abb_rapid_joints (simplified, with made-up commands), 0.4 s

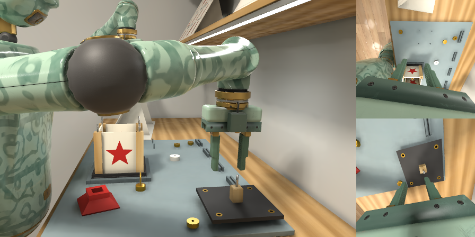R joints 108 34 -91 79 -123 116 -83, 577 -208 126, -1 0 -100, 100 0 -1, 46. L joints 143 63 -94 117 -110 141 -98, 363 289 292, 0 -2 -100, 98 -21 0, 46. Torso joints 275. Base. Camera 388 -738 322, 15 97 -18, 99 -15 2
T_ROB_R: MoveAbsJ [107.8,34.0,-91.0,79.2,-122.9,116.4,-83.3], v10, fine, tool0;
T_ROB_R: g_MoveTo 45.8;
T_ROB_L: MoveAbsJ [143.1,63.4,-94.5,117.1,-110.3,141.2,-97.6], v10, fine, tool0;
T_ROB_L: g_MoveTo 45.8;
Set_torso [275.0];
Set_base [0.0,0.0,0.0];

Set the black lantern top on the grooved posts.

T_ROB_R: MoveAbsJ [104.7,28.7,-91.4,70.9,-123.3,112.5,-84.9], v150, fine, tool0;
T_ROB_L: MoveAbsJ [144.8,64.3,-96.8,116.5,-113.0,143.6,-99.5], v40, fine, tool0;
Set_base [0.2,0.2,0.0];
